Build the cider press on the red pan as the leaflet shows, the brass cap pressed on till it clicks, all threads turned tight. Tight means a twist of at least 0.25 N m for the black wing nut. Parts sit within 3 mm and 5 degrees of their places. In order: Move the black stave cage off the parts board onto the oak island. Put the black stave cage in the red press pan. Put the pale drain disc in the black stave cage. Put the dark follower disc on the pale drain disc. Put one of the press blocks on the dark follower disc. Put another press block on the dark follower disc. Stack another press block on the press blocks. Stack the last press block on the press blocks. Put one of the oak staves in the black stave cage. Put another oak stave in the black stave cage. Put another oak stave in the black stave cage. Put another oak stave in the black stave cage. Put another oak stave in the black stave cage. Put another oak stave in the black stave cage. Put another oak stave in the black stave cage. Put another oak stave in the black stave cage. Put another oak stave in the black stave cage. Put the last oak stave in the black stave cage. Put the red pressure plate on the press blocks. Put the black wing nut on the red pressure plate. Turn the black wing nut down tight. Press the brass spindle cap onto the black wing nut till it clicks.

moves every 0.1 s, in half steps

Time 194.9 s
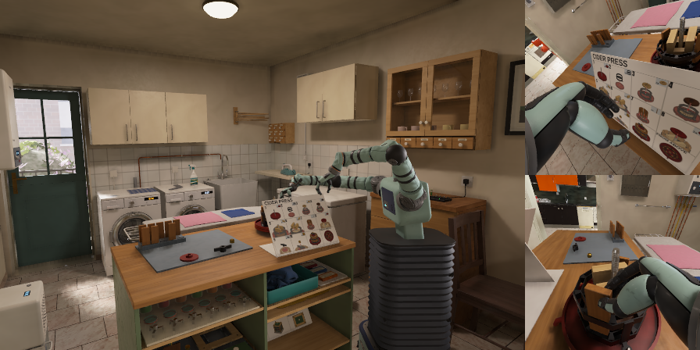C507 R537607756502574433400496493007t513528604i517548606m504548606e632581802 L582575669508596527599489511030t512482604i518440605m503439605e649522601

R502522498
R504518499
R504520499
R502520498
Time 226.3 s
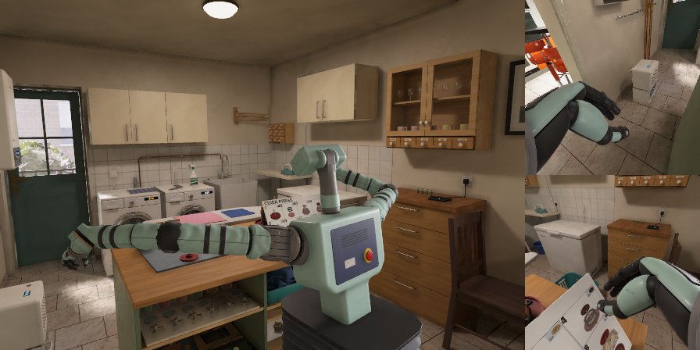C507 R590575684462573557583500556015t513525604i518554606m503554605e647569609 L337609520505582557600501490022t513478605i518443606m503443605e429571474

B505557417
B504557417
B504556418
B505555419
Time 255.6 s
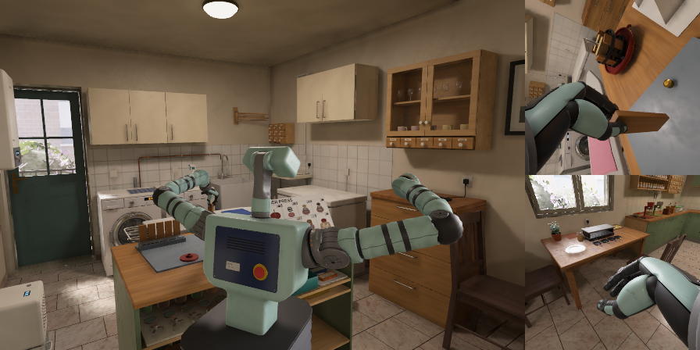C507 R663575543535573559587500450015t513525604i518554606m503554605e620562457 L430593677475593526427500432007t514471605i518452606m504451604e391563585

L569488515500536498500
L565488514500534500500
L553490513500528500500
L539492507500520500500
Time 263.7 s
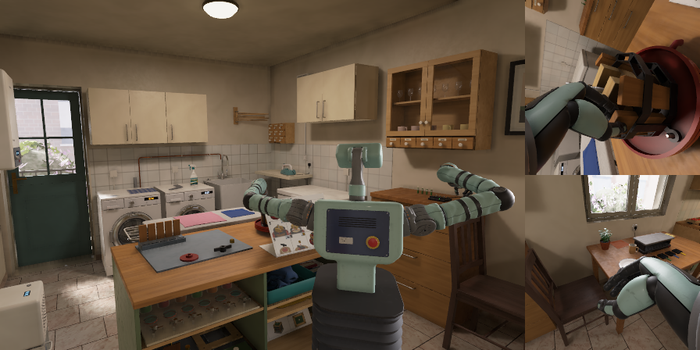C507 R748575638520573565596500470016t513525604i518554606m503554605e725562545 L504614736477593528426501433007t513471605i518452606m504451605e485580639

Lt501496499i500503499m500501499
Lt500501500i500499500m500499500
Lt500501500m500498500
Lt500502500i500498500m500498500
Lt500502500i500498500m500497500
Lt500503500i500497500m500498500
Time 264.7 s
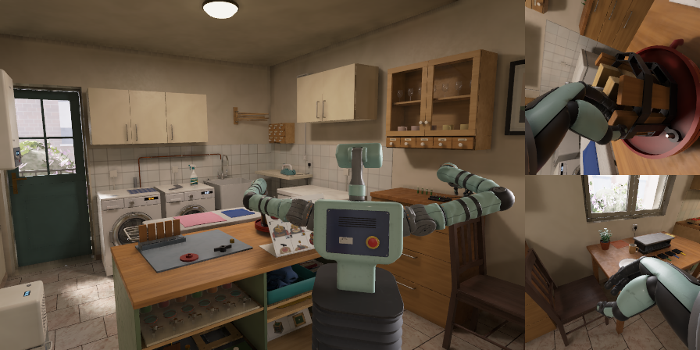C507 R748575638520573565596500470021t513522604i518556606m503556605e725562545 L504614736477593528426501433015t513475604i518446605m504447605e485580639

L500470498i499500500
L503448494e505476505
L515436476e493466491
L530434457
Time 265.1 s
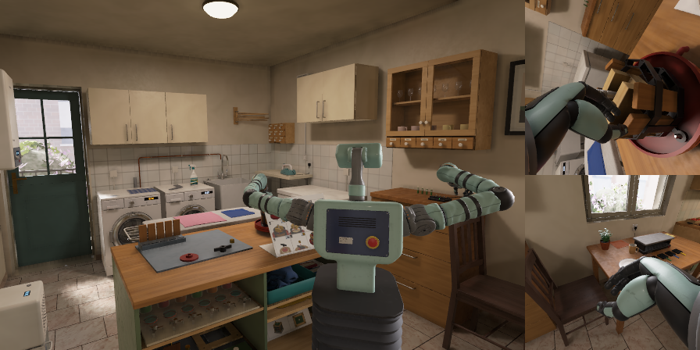C507 R748575638520573565596500470021t513522604i518556606m503556605e725562545 L505605734477593528426501433015t513474605i517446605m504447605e484575637

L539438442
L547442433
L549446430
L549448430
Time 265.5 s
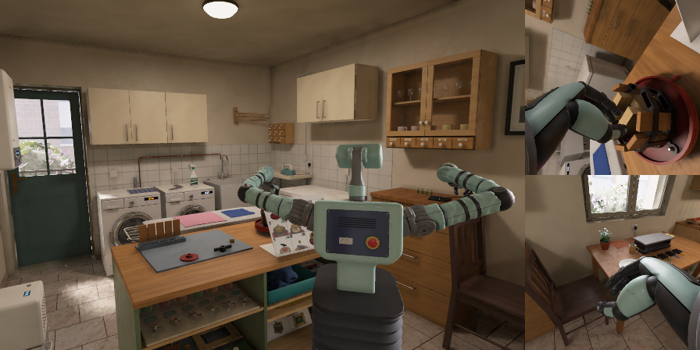C507 R748575638520573565596500470021t513522604i518556606m503556605e725562545 L515592721477593528426502433015t513474605i517446605m504447605e479568629

L551448430
L551448432
L549448432
L546450435
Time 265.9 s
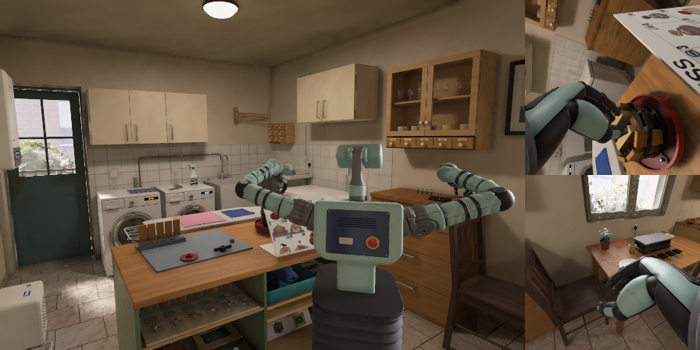C507 R748575638520573565596500470021t513522604i518556606m503556605e725562545 L526581706477593528426502433015t513474605i517446605m504447605e476562624

L537458446
L527470461
L515484478
L503492492
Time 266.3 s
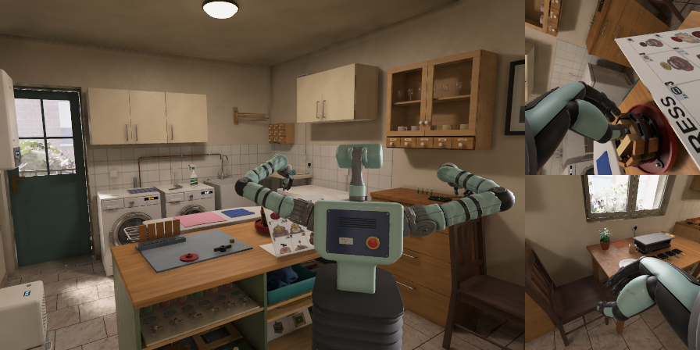C507 R748575638520573565596500470021t513522604i518556606m503556605e725562545 L533575698477593528426502433015t513474605i517446605m504447605e477560622

L498496498
hold
hold
hold
B500500502
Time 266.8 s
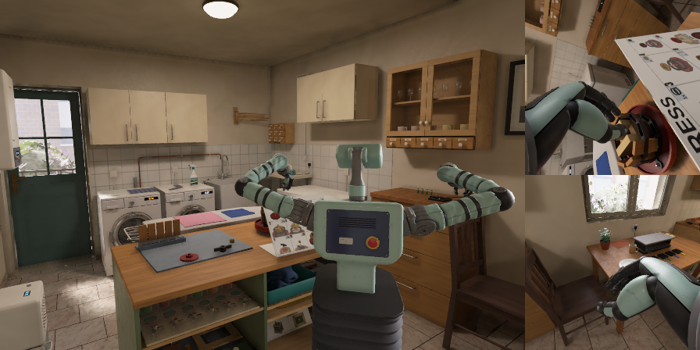C507 R748575638520573565596500471021t513522604i518556606m503556605e725562545 L533575698477593528426502433015t513474605i517446605m504447605e477560622

B499502506
B498505512
B497507520
B496509527
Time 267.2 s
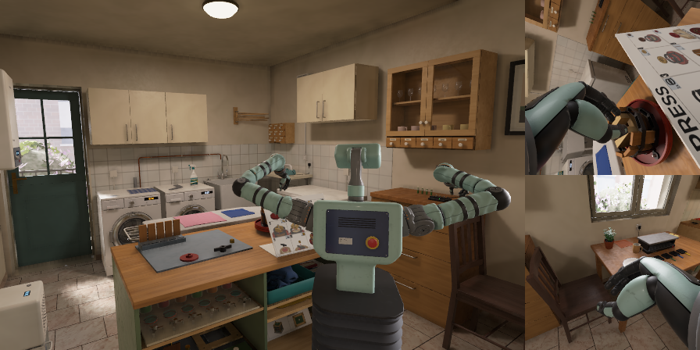C507 R743575644518573566597500474021t513522604i518556606m503556605e723562550 L526575695476593527428501430015t513474605i517446605m504447605e472560618

B495512533
B494514539
B493516545
B492518551
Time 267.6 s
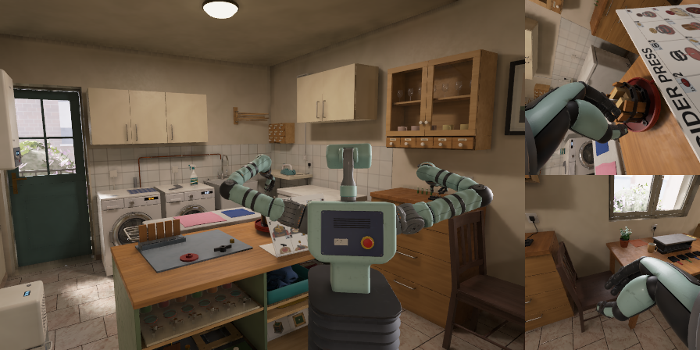C507 R724575660510573568599500486021t513522604i518556606m503556605e716562564 L502575685473593524437501422015t513474605i517446605m504447605e458560602

B491520557
B491521561
B490523565
B489525570
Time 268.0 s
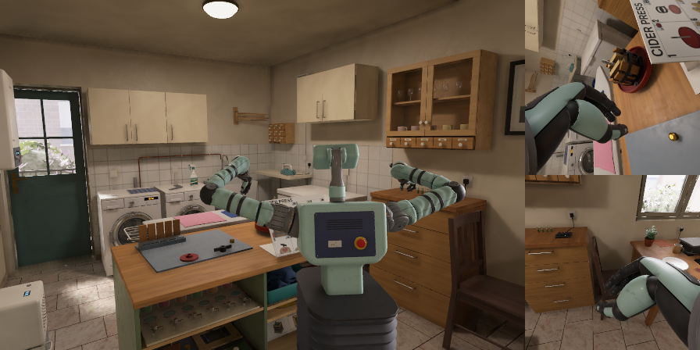C507 R691575681497573568600500504021t513522604i518556606m503556605e701562585 L469575665469593518453501412015t513474605i517446605m504447605e441560575

B488525573
B487526576
B487527579
B487528581
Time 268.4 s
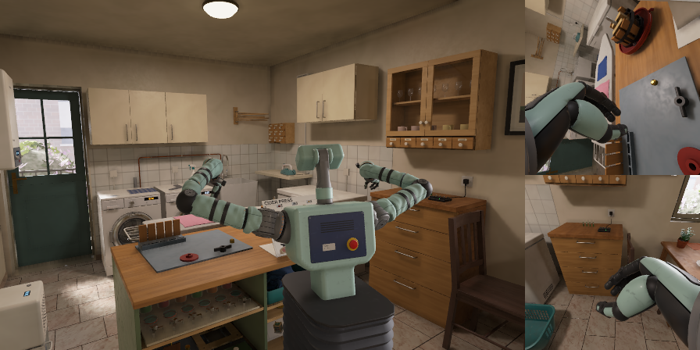C507 R645575698481573566596500528021t513522604i518556606m503556605e677562607 L433575630466593511474502403015t513474605i517446605m504447605e427560536

B487529581
B486529582
B486528583
B486528582
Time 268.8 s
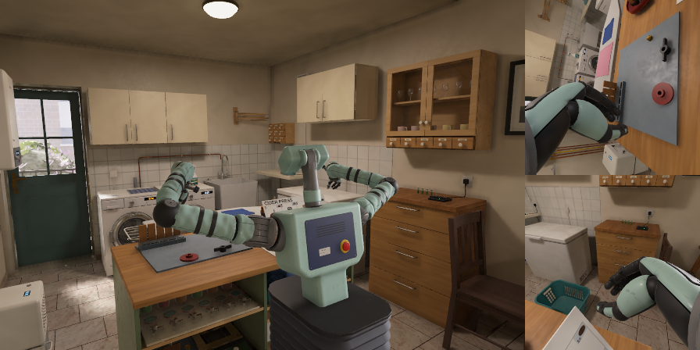C507 R592575704466573559586499551021t513522604i518556606m503556605e647562624 L404575585464593502500502400015t513474605i517446605m504447605e423560492

B487528581
B487528580
B487527578
B488526575
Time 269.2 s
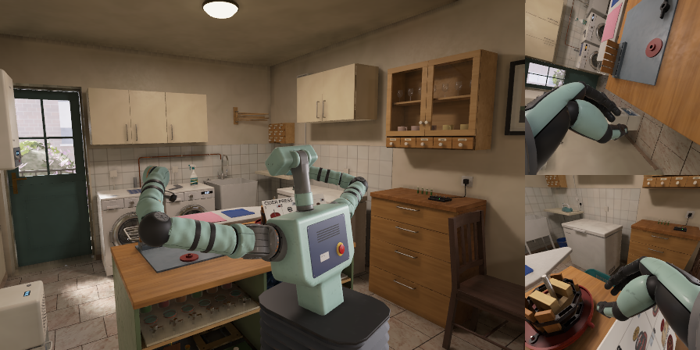C507 R542575697452573549571500571021t513522604i518556606m503556605e614562633 L388575535465593493524502403015t513474605i517446605m504447605e429560450

B488525571
B489524567
B490522564
B490520559
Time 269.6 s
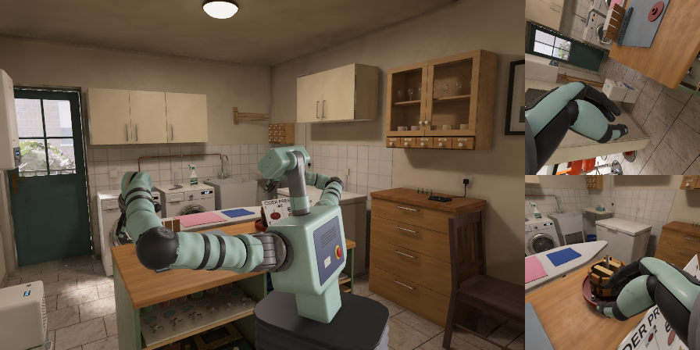C507 R501575681443573538554499584021t513522604i518556606m503556605e584562633 L385575490467593486544502410015t513474605i517446605m504447605e443560416

B491519554
B493517548
B494515543
B494513537
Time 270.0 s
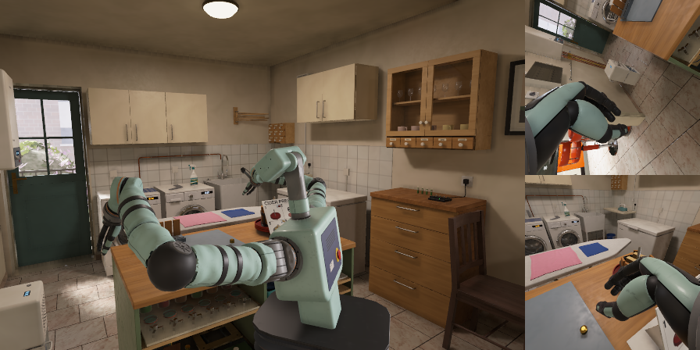C507 R474575664438573528541499591021t513522604i518556606m503556605e564562630 L389575457470593481557502418015t513474605i517446605m504447605e457560393

B495511530
B497508524
B498506517
B498504510
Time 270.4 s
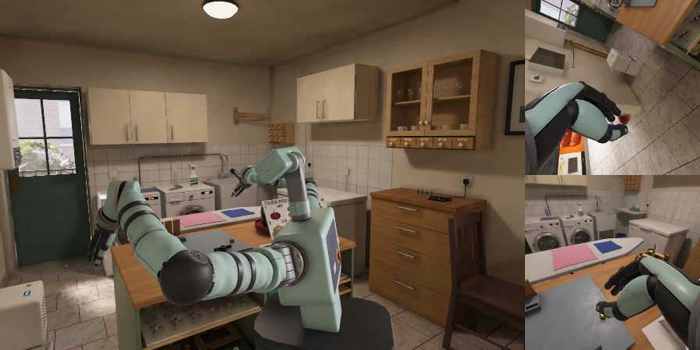C507 R461575654436573523534499594021t513522604i518556606m503556605e553562627 L392575442471593479564502423015t513474605i517446605m504447605e465560383

B499501505
B503498507
B507496515
B510493526
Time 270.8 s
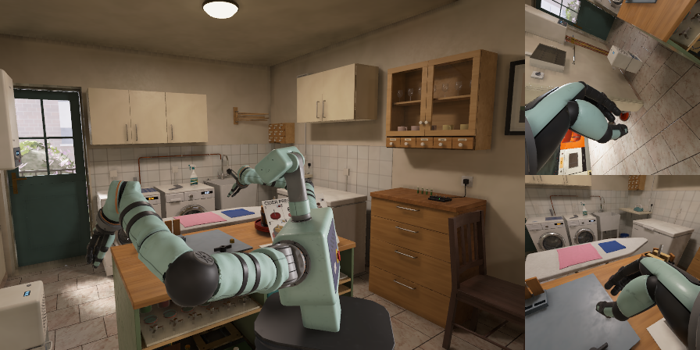C507 R456575652435573521531500595021t513522604i518556606m503556605e548563628 L394575438472593478566502425015t513474605i517446605m504447605e467560381

B514491537
B519489547
B522488555
B525486562
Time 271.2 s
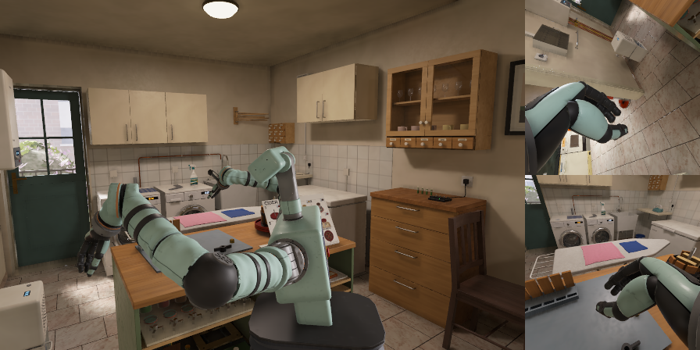C507 R428575646433573512517500599021t513522604i518556606m503556605e523563635 L396575425476593474576502435015t513474605i517446605m504447605e477560379

B527485568
B529484573
B531483576
B531483578
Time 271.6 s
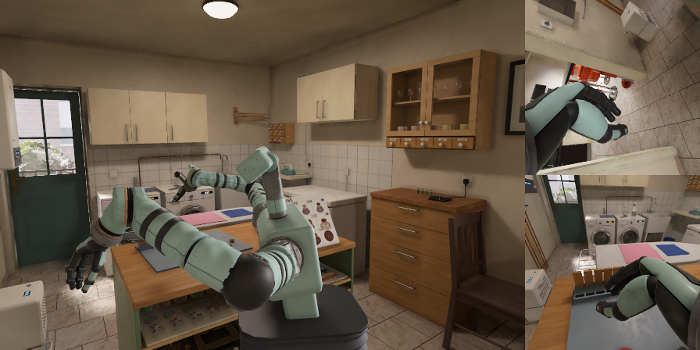C507 R386575627432573497495500600021t513522604i518556606m503556605e481563637 L404575405482593469588502453015t513474605i517446605m504447605e494560377

B531483577
B530483575
B529484572
B527485568
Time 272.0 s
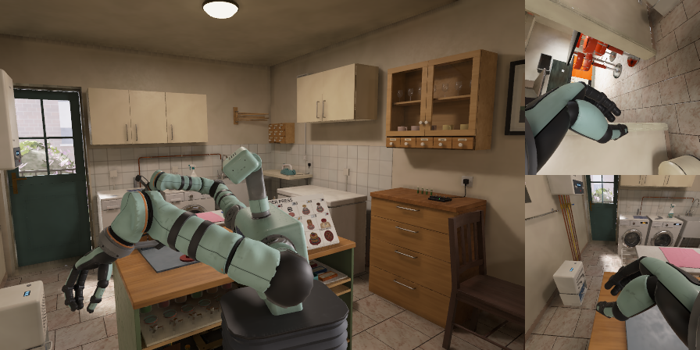C507 R348575598434573481472500596021t513522604i518556606m503556605e439562630 L417575386490593466597502475015t513474605i517446605m504447605e511560380

B524487562
B521488553
B518490545
B514492536
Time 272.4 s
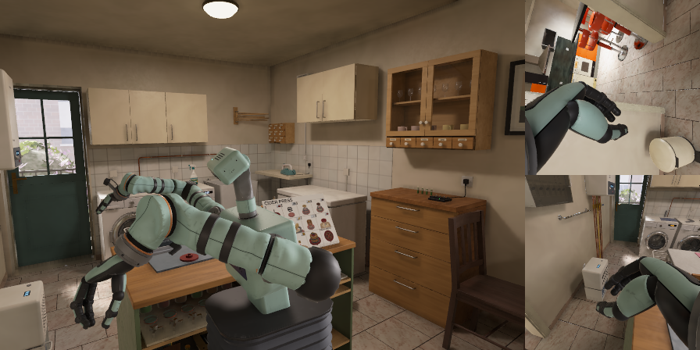C507 R325575572439573470456500590021t513522604i518556606m503556605e410562619 L429575374496593465600502491015t513474605i517446605m504447605e523560385

B510494525
B506496514
hold
hold
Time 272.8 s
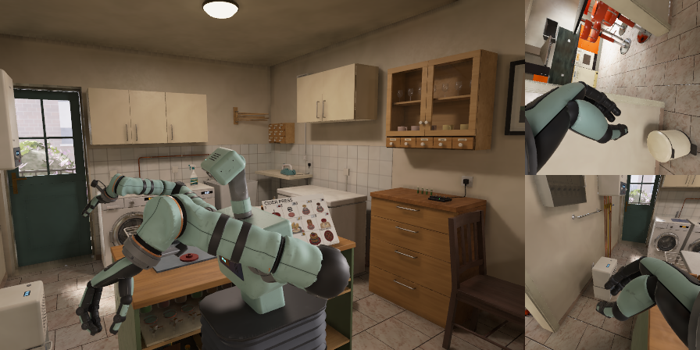C507 R319575563440573467452500588021t513522604i518556606m503556605e401562614 L433575371497593464600502497015t513474605i517446605m504447605e526560386

hold
hold
hold
hold
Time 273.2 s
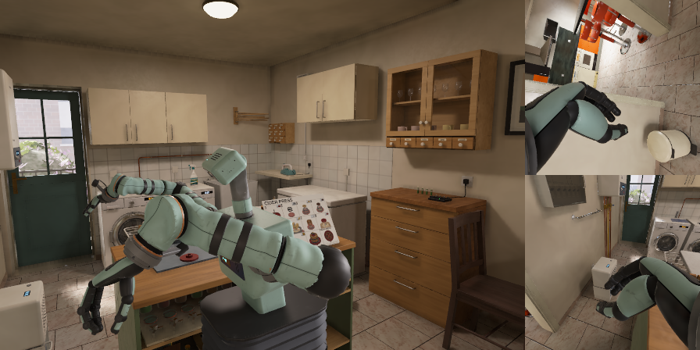C507 R320575563440573467452500588021t513522604i518556606m503556605e401562614 L433575371497593464600502496015t513474605i517446605m504447605e526560386

hold
hold
R506506531502500496500
R508514562505498491500e578396506
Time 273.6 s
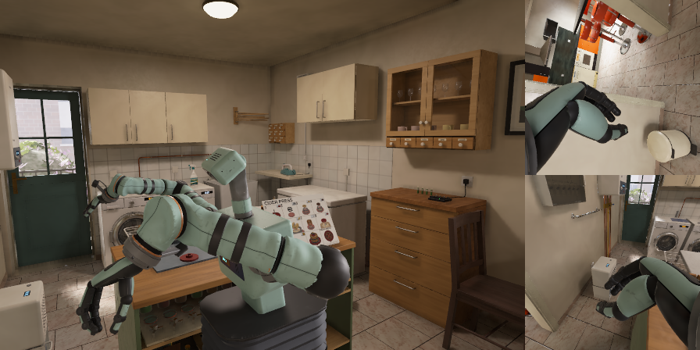C507 R320576566441574468452500588021t513522604i518556606m503556605e405558615 L433575371497593464600501496015t513474605i517446605m504447605e526560386

R512516582507496489500e587392495
R516518601508498487500e575428495
R515520607508498487500
R511522608508498485500
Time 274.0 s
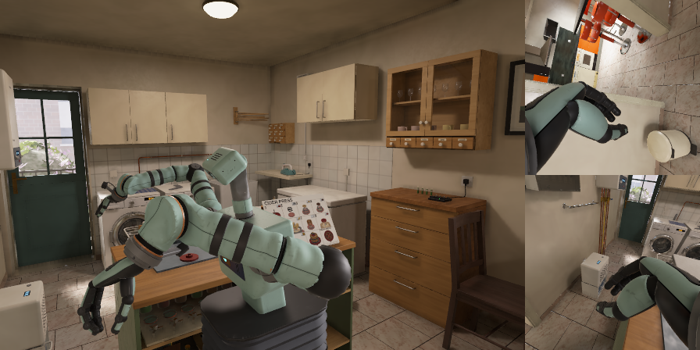C507 R322581586449581471450499586021t513522604i518556606m503556605e422540615 L434575371497593464600502496015t513474605i517446605m504447605e526560386

R509524606510498485500
R511524606510500485500
R513524604510500485500
R513524604510498485500
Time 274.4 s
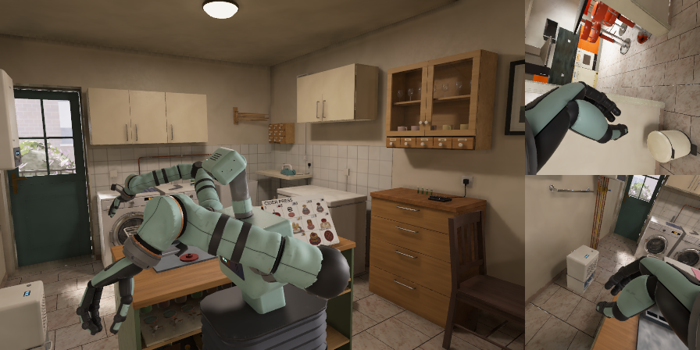C507 R325588610459588476448499586021t513522604i518556606m503556605e428538616 L433575371497593464600502496015t513474605i517446605m504447605e526560386

R511524604510498487500
R511524604510498487500
R511524602510498485500
R511524602510498485500
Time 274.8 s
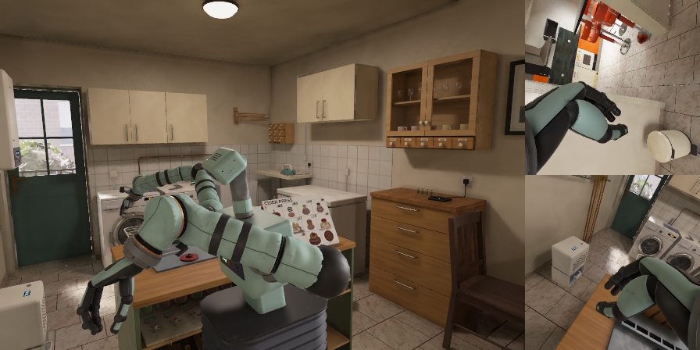C507 R327594633469593481446500584021t513522604i518556606m503556605e427541618 L433575371497593464600502496015t513474605i517446605m504447605e526560386

R511524604510498485500
R511524602510500485500
R511526602510500487500
R511526602510498487500
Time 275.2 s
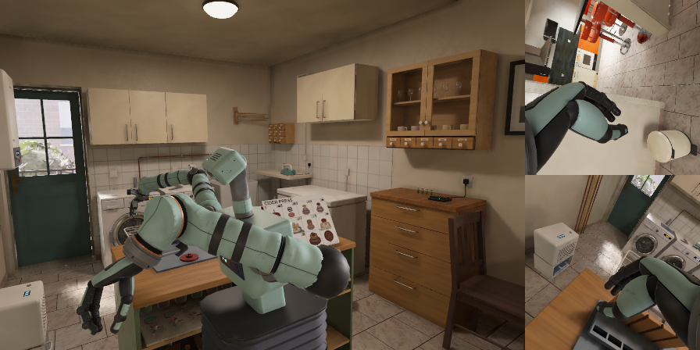C507 R329600656480597486445500584021t513522604i518556606m503556605e422548620 L433575371497593464600502496015t513474605i517446605m504447605e526560386

R510532600510498487500
R509538592510498487500
R508540565509500491500
R505540537507500495500
